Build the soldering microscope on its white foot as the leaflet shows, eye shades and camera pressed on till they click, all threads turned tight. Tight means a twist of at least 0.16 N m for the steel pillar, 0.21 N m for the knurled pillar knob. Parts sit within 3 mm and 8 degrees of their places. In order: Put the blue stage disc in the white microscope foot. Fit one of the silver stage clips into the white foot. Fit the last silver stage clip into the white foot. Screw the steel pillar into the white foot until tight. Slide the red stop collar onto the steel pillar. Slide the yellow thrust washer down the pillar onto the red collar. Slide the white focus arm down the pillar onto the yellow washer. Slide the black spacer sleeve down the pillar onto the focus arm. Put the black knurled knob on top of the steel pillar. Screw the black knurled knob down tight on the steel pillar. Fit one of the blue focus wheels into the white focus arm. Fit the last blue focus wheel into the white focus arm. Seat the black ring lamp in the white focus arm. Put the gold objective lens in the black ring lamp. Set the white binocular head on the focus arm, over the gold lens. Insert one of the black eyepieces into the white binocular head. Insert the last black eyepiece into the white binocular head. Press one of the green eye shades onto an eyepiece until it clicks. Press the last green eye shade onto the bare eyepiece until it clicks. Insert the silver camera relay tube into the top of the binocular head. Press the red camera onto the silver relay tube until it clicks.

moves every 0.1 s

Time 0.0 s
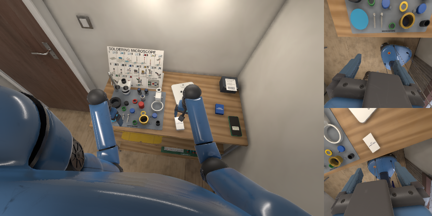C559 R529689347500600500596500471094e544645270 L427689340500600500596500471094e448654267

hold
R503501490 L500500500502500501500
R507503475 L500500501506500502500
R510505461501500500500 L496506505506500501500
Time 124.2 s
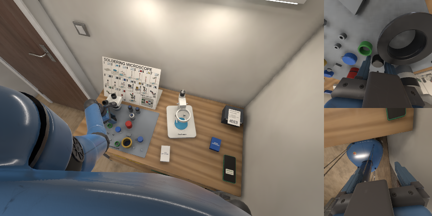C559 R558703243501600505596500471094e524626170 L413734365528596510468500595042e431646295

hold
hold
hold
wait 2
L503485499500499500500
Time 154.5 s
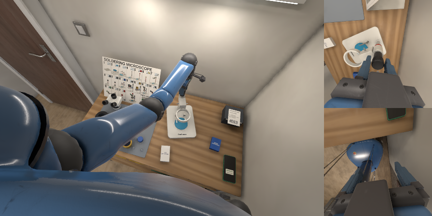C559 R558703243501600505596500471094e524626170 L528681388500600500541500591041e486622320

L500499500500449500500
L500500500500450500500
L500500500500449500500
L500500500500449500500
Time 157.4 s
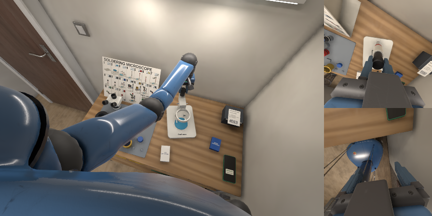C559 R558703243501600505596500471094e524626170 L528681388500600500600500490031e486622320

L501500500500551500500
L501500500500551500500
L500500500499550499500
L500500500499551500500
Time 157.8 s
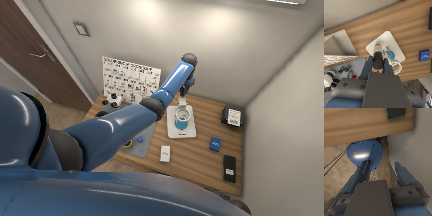C559 R558703243501600505596500471094e524626170 L528681389500600500564500423031e486622320

L501500500500551500500
L501500500499551500500
L500500500499550500500
L500500500500550500500
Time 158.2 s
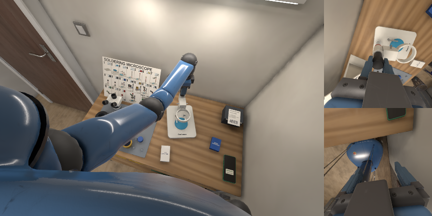C559 R558703243502600505596500471094e524626170 L528681389500600500490500400031e486622320

L501500500500551500500
L501500500499551500500
L500500500500551500500
L500500500500551500500
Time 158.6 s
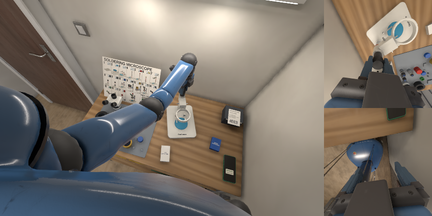C559 R558703243501600505596500471094e524626170 L528681389500600500423500437031e486622320

L501500500500551500500
L501500499500551500500
L500500500500550500500
L500500500500547500500
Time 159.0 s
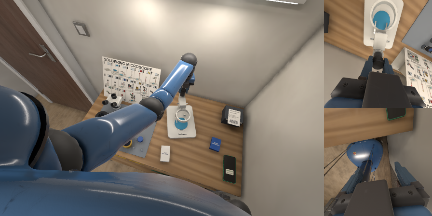C559 R558703243501600505596500471094e524626169 L528681389500600500401500510031e486622320

L500500500500529500500
hold
L500500500500501500500
hold
L500500500500500500510
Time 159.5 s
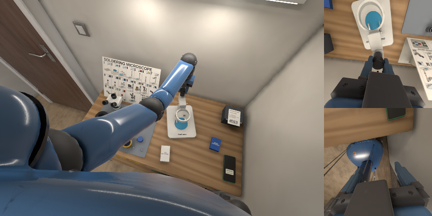C559 R558703243501600505596500471094e524626170 L528681389500600500406500535031e486622321

hold
hold
hold
L500500500500497500500
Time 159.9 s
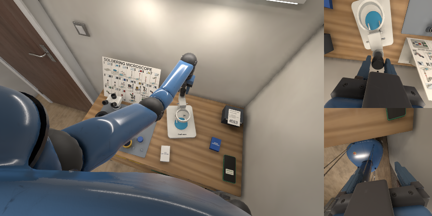C559 R558703243501600505596500471094e524626170 L528682389500600500406500534041e486622321

L500500500500479500500
L500499500500459500500
L500499499500451500500
L500500499500450500500
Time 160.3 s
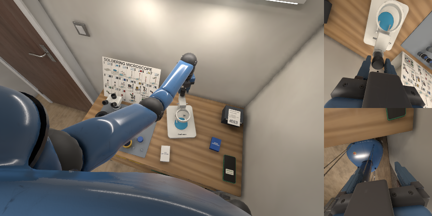C559 R558703243501600505596500471094e524626170 L528681388500600500403500474041e486622320

L500500500500449500500
L500500500500449500500
L500500500500450500500
L500500500499450500500
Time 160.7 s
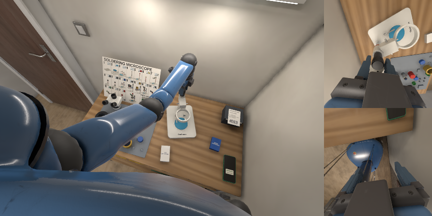C559 R558703243501600505596500471094e524626170 L528682388500600500450500414041e486622320

L500499500499450500500
L500499500500450500500
L500500500500450501500
L500500500500450501500
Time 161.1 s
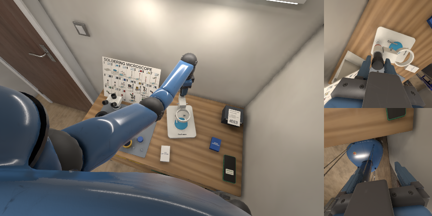C559 R558703243501600505596500471094e524626170 L528682389500600500525500403041e486622321

L500499500500449500500
L500500499500449500500
L499500500500450500500
L500500500500450500500
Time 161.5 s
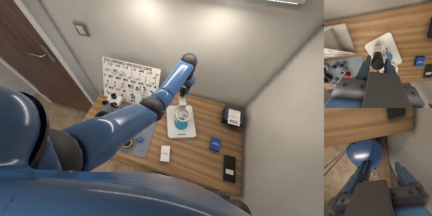C559 R558703243501600505596500471094e524626170 L528682389500600500586500449041e486622320

L500500500500450500500
L500499500500450500500
L500499500500449500500
L500500500500449500500
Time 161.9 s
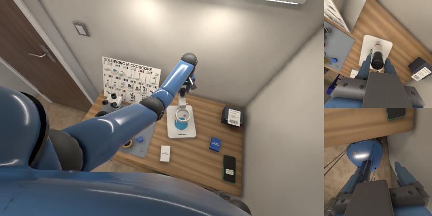C559 R558703243501600505596500471094e524626170 L528681389500600500597500525041e486622321

L500500500500450500500
L500499500500450500500
L500499500500450500500
L500500500500453500500
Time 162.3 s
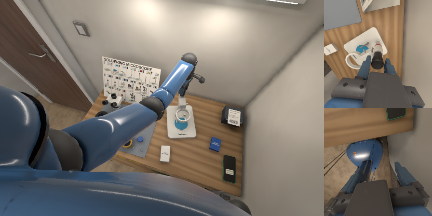C559 R558703243501600505596500471094e524626170 L528681389500600500552500585041e486621321

L500500500500471500500
hold
hold
L500500499500500500481
hold
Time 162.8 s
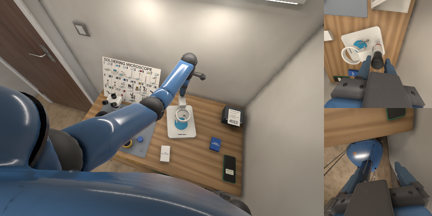C559 R558703243501600505596500471094e524626170 L528681389500600500537500593041e486622321

hold
hold
hold
hold
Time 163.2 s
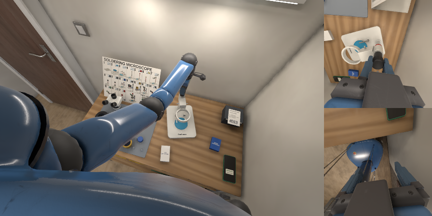C559 R558703243501600505596500471094e524626170 L528681388500600500537500593031e486622321

L500500500500504500500
L500500500500522500500
L500500500500540500500
L500500500500548500500
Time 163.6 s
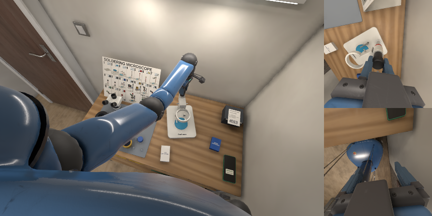C559 R558703243501600505596500471094e524626170 L528682388500600500565501576031e486622321

L500500501500550499500
L500500501500550499500
L500500501500550499500
L500500501500550499500
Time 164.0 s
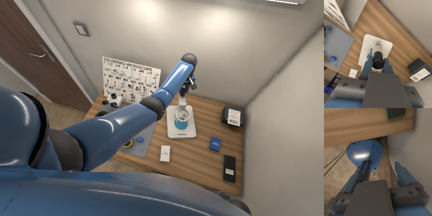C559 R558703243501600505596500471094e524626170 L528682389500600500600500509031e486622321

L500500501500550499500
L501500501500550499500
L501500501500550499500
L501500500500550499500
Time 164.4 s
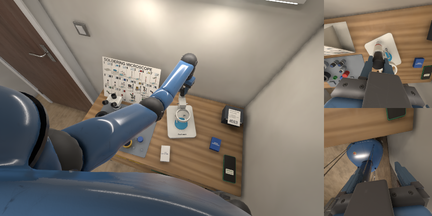C559 R558703243501600505596500471094e524626170 L528682389499600500577500437031e486622321

L501500500500549499500
L501500500499550499500
L501500500499551499500
L501500500499550500500
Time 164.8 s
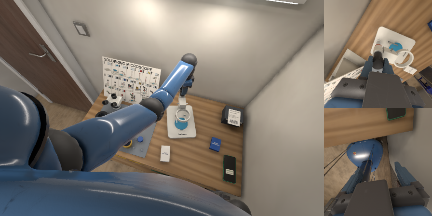C559 R558703243501600505596500471094e524626170 L528682389500600501511501401031e486622320

L501500500499550500500
L501500500499550500500
L501500500499551500500
L501500499499551500500
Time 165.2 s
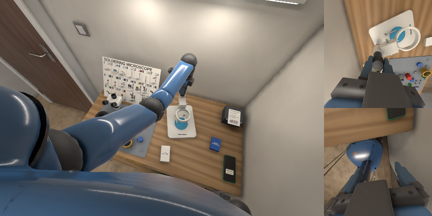C559 R558703243501600505596500471094e524626170 L528682389500600501440500420031e486622320

L501500499499552500500
L501500499499552500500
L501500500500549500500
L500500500501531500500
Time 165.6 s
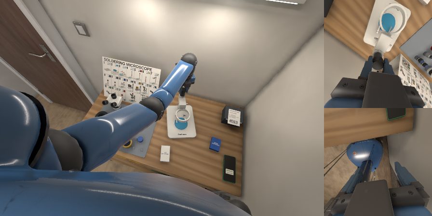C559 R558703243501600505596500471094e524626170 L528682388500600499402500482031e486622321

hold
hold
hold
L500500501500502500511
hold
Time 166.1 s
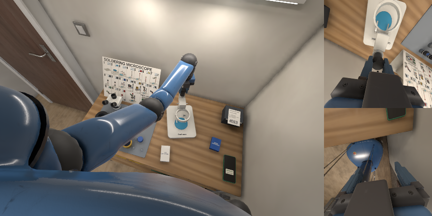C559 R558703243501600505596500471094e524626170 L528682388500600500400500491031e486622320

L500500501500501500500
hold
L500500500
hold
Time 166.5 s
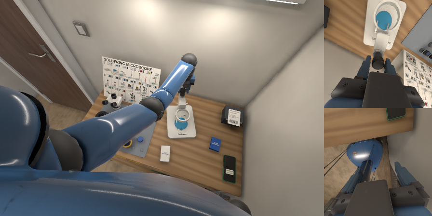C559 R558703243501600505596500471094e524626169 L528682389500600500400500492042e486622320

hold
hold
hold
L500500500500500500479
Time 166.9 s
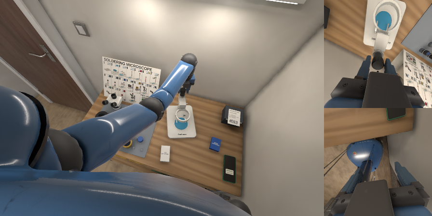C559 R558703243501600505596500471094e524626170 L528682388500600500400500492042e486622320

hold
hold
hold
hold
hold
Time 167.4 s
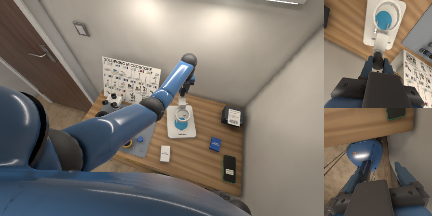C559 R558703243501600505596500471094e524626170 L528682388500600500400500492031e486622320

L500499500500501500500
L500499500500506500500
L500499500500512500500
L500500500500497500500
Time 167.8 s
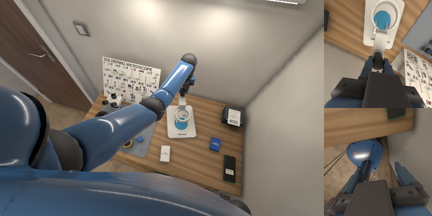C559 R558703243501600505596500471094e524626169 L528682388500600500400500500031e486622320

hold
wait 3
L500500500500500500511
hold
hold
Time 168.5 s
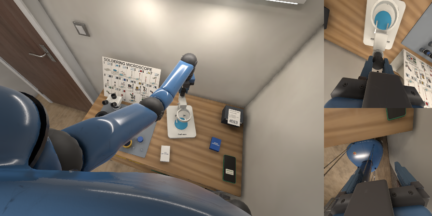C559 R558703243501600505596500471094e524626170 L528682389500600500400500493030e486622321

hold
hold
hold
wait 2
L500499499500500500481
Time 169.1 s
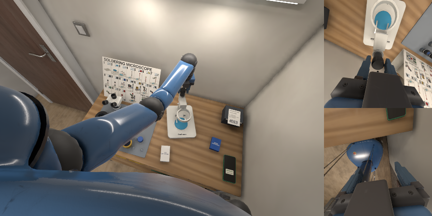C559 R558703243501600505596500471094e524626170 L528682389500600500400500493041e486622321

hold
L500500500
hold
hold
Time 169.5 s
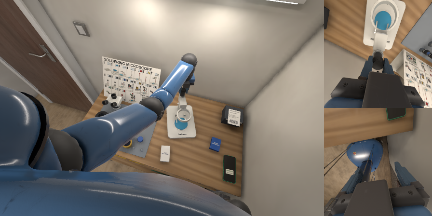C559 R558703243501600505596500471094e524626170 L528682389500600500400500493031e486622321

hold
L500500500500503500500
L500500500500512500500
L500500500500519500500
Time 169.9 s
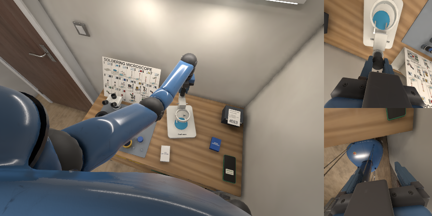C559 R558703243501600505596500471094e524626170 L528682389500600500400500504031e486622321

L500500500500522500500
L500500500500520500500
L500500499500512500500
hold
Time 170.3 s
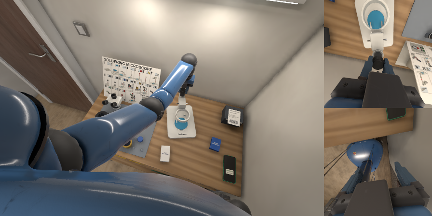C559 R558703243501600505596500471094e524626170 L528682389500600500403500525031e486622320

hold
L500500500500501500511
hold
hold
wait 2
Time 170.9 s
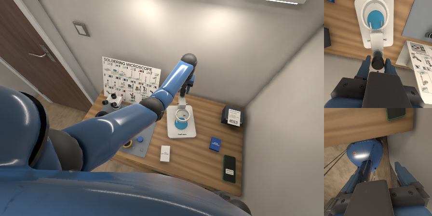C559 R558703243501600505596500471094e524626169 L528682389500600500403500526042e486622320

hold
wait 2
L500499499500477500500
L500499500500454500500
L500500500500447500500
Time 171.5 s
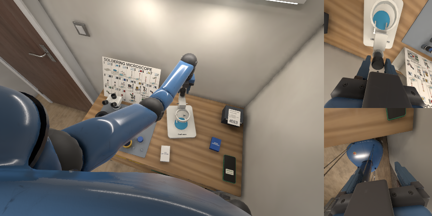C559 R558703243501600505596500471094e524626170 L528682389500600500400500491042e486622320

L500500500500447500500
L500500500500447500500
L500499500500446500500
L500499500500446500500
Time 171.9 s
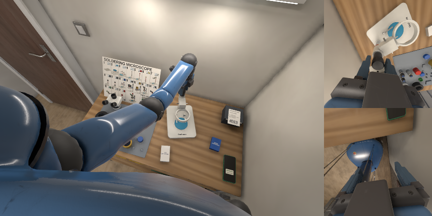C559 R558703243501600505596500471094e524626170 L528682389500600500439500420042e486622320

L500497500500450500500
L500486500500470500500
L498474498500490500500
L493474489500495499500
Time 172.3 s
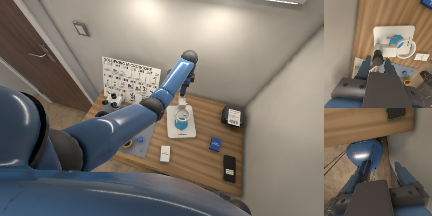C559 R558703243501600505596500471094e524626169 L527676388500600500483500401042e486622320

L485482478501492499500
L478496468502489498500
R499500501 L474508462502486497500
R493502509502496501500 L474512462501486498500
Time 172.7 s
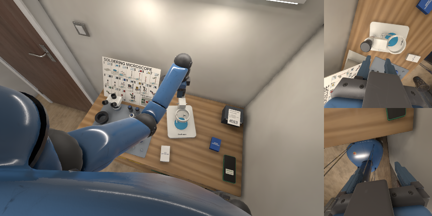C559 R558703243501600505596500471094e525626169 L519673376503600504500504400042e477636308

R488504517503493502500 L477511465501488498500
R484505524504490502494 L478512466501488498500
R480506531506488503500 L477513465501487498500
R475508535506486504490 L475512463501487498500
